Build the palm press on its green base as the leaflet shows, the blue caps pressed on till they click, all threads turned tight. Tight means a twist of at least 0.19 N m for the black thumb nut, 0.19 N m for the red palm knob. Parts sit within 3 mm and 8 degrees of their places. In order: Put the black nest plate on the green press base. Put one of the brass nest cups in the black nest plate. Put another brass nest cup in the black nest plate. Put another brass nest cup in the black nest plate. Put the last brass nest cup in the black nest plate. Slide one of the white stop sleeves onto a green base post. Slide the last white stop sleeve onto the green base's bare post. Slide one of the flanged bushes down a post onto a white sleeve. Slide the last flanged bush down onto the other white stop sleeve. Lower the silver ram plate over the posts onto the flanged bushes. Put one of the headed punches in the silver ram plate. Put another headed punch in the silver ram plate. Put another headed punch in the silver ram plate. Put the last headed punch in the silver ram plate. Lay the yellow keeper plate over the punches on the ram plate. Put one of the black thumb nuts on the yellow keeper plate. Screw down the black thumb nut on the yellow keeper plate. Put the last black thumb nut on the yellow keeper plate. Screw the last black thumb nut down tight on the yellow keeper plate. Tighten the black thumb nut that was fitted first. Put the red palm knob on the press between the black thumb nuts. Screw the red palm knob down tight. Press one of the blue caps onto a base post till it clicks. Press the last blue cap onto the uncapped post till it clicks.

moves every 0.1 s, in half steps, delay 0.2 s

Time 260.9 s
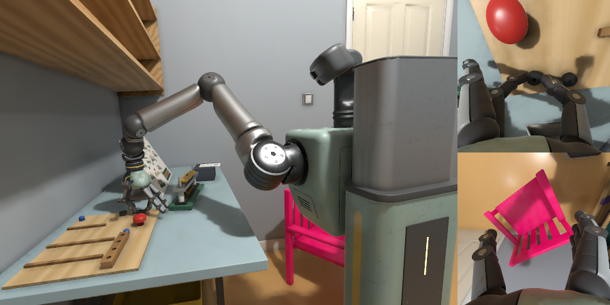C509 R656551544500600500404500472126t500425645i523574647m500574647r477574647e681472473 L417577442500600500400500506020t500520645i523409638m500483646r477411640e487474449

L509428512
L514416519
L522414534r500501501e539462473
L529420551e542466475
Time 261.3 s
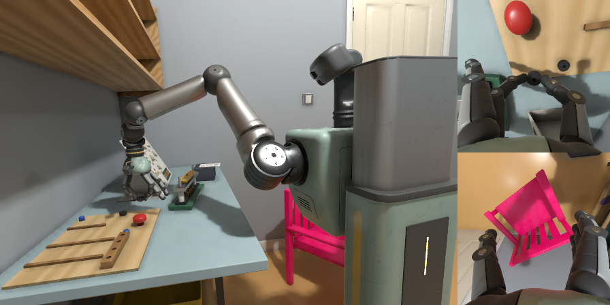C509 R656551544500600500404500472126t500425645i523574647m500574647r477574647e681472473 L418562445500600500400500506020t500520645i523410639m500483646r477413640e494468445

L540436565
L547456578
L551476585
L552492589
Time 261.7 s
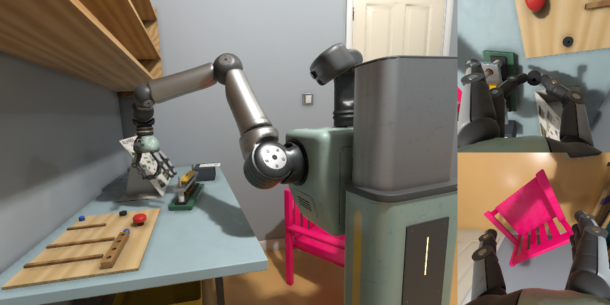C509 R656551544500600500404500472126t500425645i523574647m500574647r477574647e681472473 L427548458500600500400500506020t500520645i523410639m500483646r477413641e503462442

L551504587
L554512589
L553514587502502500500
L551514585
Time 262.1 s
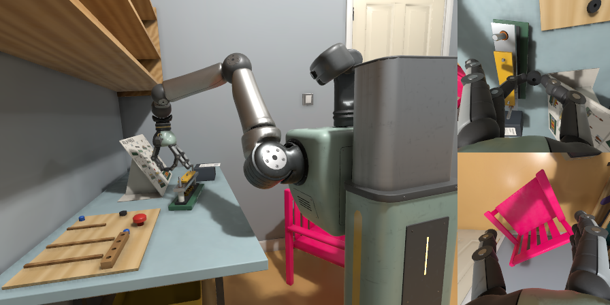C509 R656551544500600500404500472126t500425645i523574647m500574647r477574647e681472473 L438548478500600500400500506020t500520645i523410639m500483646r477413641e510463446

L545514576
L539510567
L534506556e502514520
L528502543e502516520
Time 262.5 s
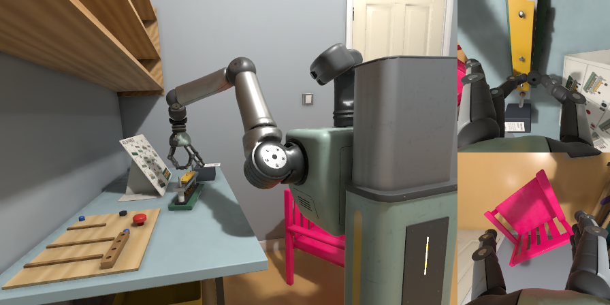C509 R656552544500600500404500472126t500425645i523574647m500574647r477574647e681472473 L449551496500600500400500507020t500520645i523410639m500483646r477413641e513465450

L522498534e499512516
L513496524e496508511
L509498512e496508509
hold
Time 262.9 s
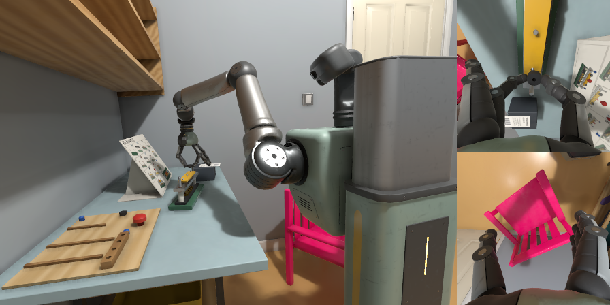C509 R656551544500600500404500472126t500425645i523574647m500574647r477574647e681472473 L454551504500600500400500507020t500520645i523410639m500483646r477413641e514467453

L500498498
hold
hold
hold
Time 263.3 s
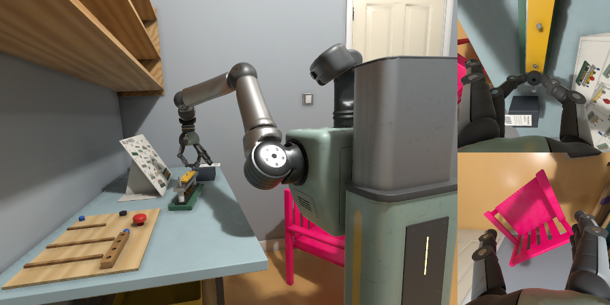C509 R656551544500600500404500472126t500425645i523574647m500574647r477574647e681472473 L454551504500600500400500507020t500520645i523410639m500483646r477413641e514468453

hold
L499500496
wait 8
L499500496
L498502492
L497504488
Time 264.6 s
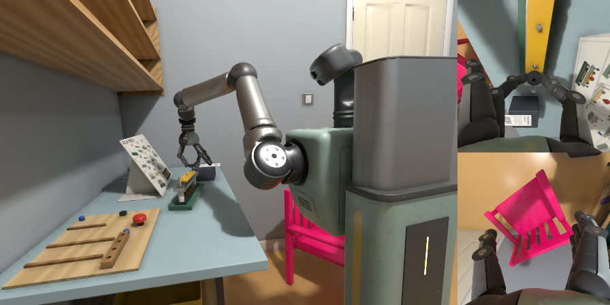C509 R656552544500600500404500472126t500425645i523574647m500574647r477574647e681472473 L454551504500600500400500507020t500520645i523410639m500483646r477413641e514468453

L497504486
L499504488498500500500
L500506490
L499506494
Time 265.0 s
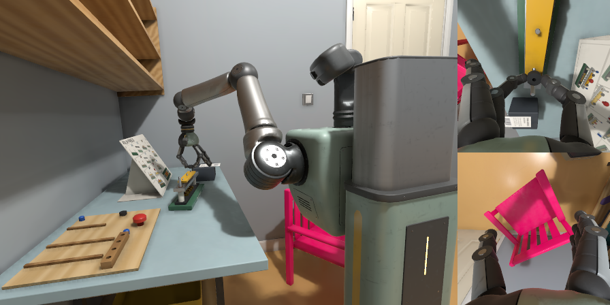C509 R656552544500600500404500472126t500425645i523574647m500574647r477574647e681472473 L453552502500600500400500507020t500520645i523410639m500483646r477413641e515468454

L499504496
L499504496
L500504498
L500504498
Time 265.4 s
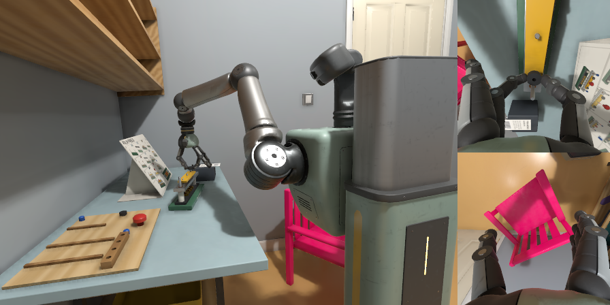C509 R656552544500600500404500472126t500425645i523574647m500574647r477574647e681472473 L453554501500600499400500507020t500520645i523410639m500483646r477413641e516468454

L500504498
L500504498
L500504498
L499504496
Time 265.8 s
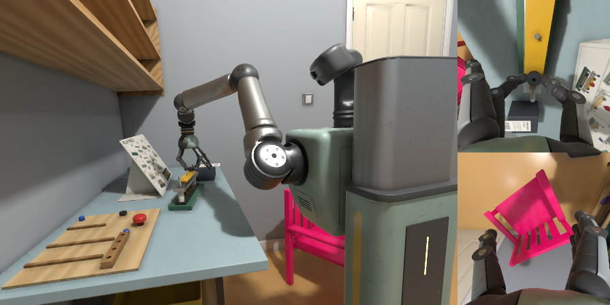C509 R656552544500600500404500472126t500425645i523574647m500574647r477574647e681472473 L453555502500600499400500507020t500520645i523410639m500483646r477413641e516469455

hold
L500500498
hold
hold
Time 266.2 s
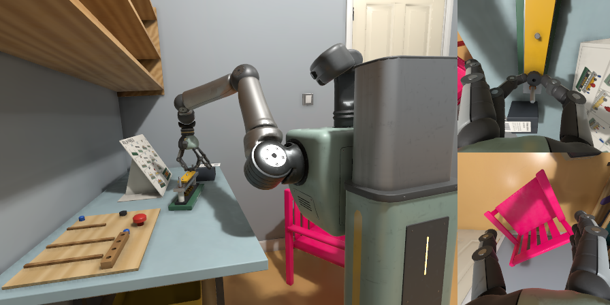C509 R656552544500600500404500472126t500425645i523574647m500574647r477574647e681472473 L453555502500600499400500507020t500520644i523409639m500483646r477413641e516469455

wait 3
L499500496500504500500
L499500496500514500500
L499500496500544500500
L499500496500574500500
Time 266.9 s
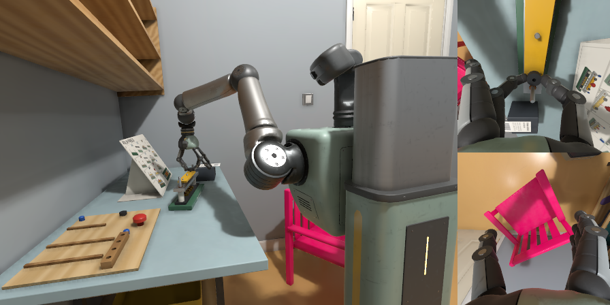C509 R656552544500600500404500472126t500425645i523574647m500574647r477574647e681472473 L453555501500600499401500512020t500520644i523409639m500483646r477413641e516469455

L499500496500588500500
L499500496500590498500
L500498498500592498500
L500500498500584500500e497506505
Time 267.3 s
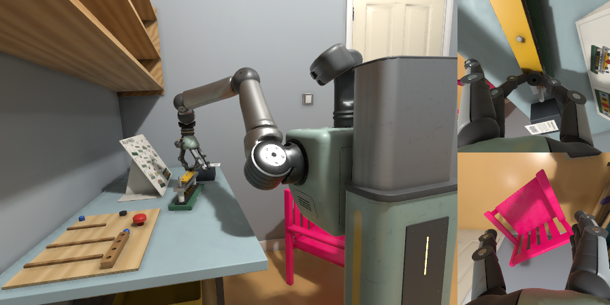C509 R656552544500600500404500472126t500425645i523574647m500574647r477574647e681472473 L453555501499600499420500560020t500521644i523409639m500483646r477413641e517473459

L500500498500554500500
hold
hold
hold
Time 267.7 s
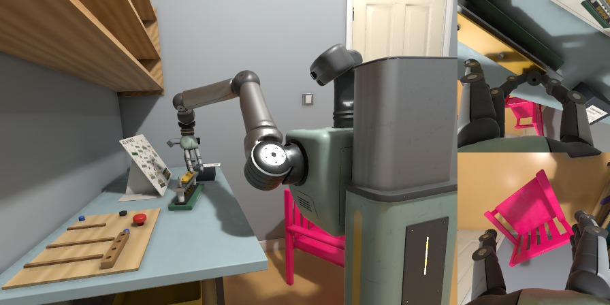C509 R656551544500600500404500472126t500425645i523574647m500574647r477574647e681472473 L453555501500600499458501591020t500521644i523409639m500483646r477413641e517473460

L499496496502496500500t500498499i500499499m500503499
L500496498502484500500t500501500i500499500m500501500
L500496498500454500500m500499500
L500496498500424500500i500499499
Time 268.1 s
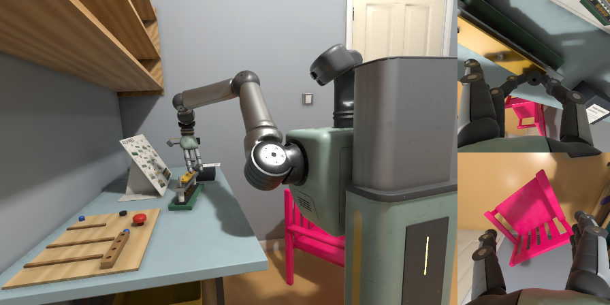C509 R656552544500600500404500472126t500425645i523574647m500574647r477574647e681472473 L453555501500600500455500589021t500521644i523410639m500483646r477413641e517473459

L500498498500412500500t500501500m500499500
L500500498500410500500t500501500e489480478
L500500498500408500500t500502500m500499500
L500498498500410502500t500501500e493490487
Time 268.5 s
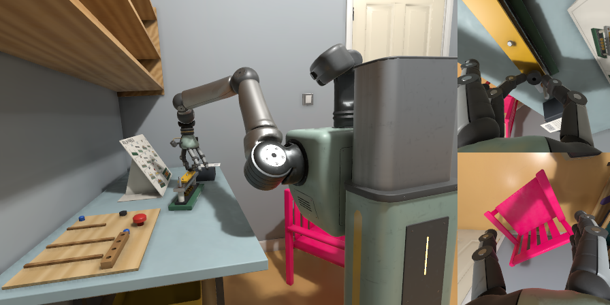C509 R656551544500600500404500472126t500425645i523574647m500574647r477574647e681472473 L453555501500600499414500552024t500523645i523409639m500481647r477413641e515469455

L500498498500408502500i500496497m500498500r500493496e497498497
L500498498500408500500i500492494r500489492e498502502
L500500498500408500500i500490493r500489492e495502503
L498500498500410500500i500492494r500492493e496502501
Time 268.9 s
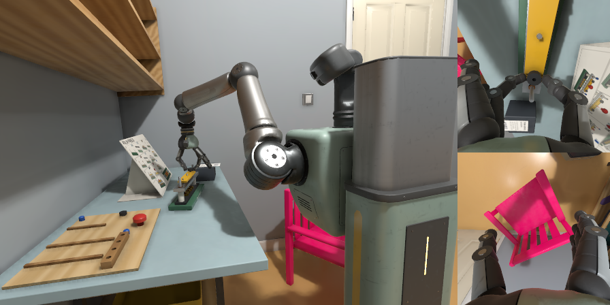C509 R656552544500600500404500472126t500425645i523574647m500574647r477574647e681472473 L453554501500600500401500485026t500524645i523408638m500479647r477410639e515468453

L498500498502408500500i500495496r500492493e497502503
L500498498502416500500r500494494
L500498498500446500500i500498498r500494495
L500498498500480500500
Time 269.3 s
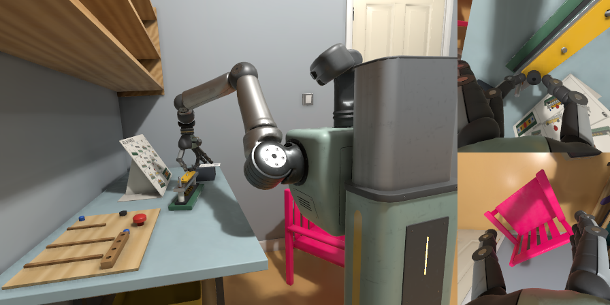C509 R656551544500600500404500472126t500425645i523574647m500574647r477574647e681472473 L453555502500600500433500426027t500524645i523399631m500479647r477403634e514467453

Lr500497498
Li500498498r500497497
Lt500499500i500498498m500503499
L500498498500502500500t500499500m500502499
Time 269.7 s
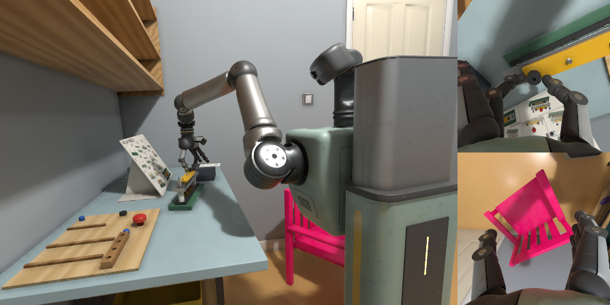C509 R656552544500600500404500472126t500425645i523574647m500574647r477574647e681472473 L453555502500600500446500416027t500524645i523399631m500479647r477399631e514467452

L500498498500504500500t500495499i500499499m500509497r500501501
L500500498500508500500t500499500i500498498m500501500r500499500
L500500498500516500500
L502498498500552500500t500493498i500499499m500510497r500502502
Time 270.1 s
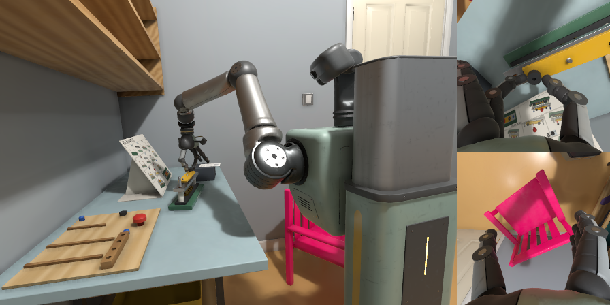C509 R656552544500600500404500472126t500425645i523574647m500574647r477574647e681472473 L453555502500600500443500418023t500522645i523400632m500482646r477398630e514467452

L502500498500590500500t500487495i500502502m500520492r500505505
L499500496500606500500t500485494i500505504m500523490r500508506
L499498496500608500500t500486495i500507505m500520492r500508506
L499498496500610500500t500488496i500507505m500517493r500506505
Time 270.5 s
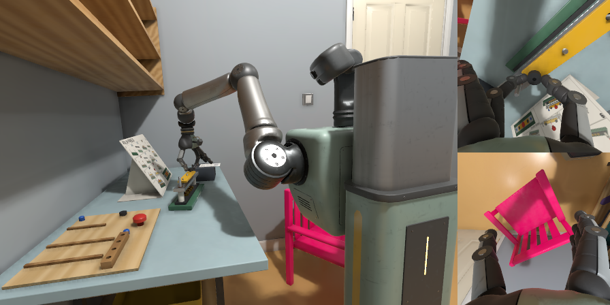C509 R656552544500600500404500472126t500425645i523574647m500574647r477574647e681472473 L453555502500600500412500452019t500521644i523402633m500484646r477401632e516470456

L499498496500608500500t500489497i500507505m500516494r500507504e500518518
L499498496500610500500t500490497i500507504m500515494r500507504e498510509
L500498498500608500500i500506504m500514495r500506504e494502501
L500498498500612500500t500491497m500513495r500507504e494500499
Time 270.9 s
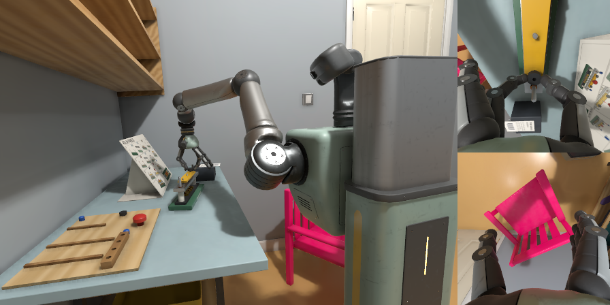C509 R656552544500600500404500472126t500425645i523574647m500574647r477574647e681472473 L453555501500600500405500532019t500520644i523410639m500483646r477410639e517473460

L500498498500602500500t500492498i500504502m500512496r500507504e497504503
L500498498500564500500t500493498i500502501m500511496r500505502
L500498498500522500500r500504502
Lt500495498i500502501m500508497r500503501
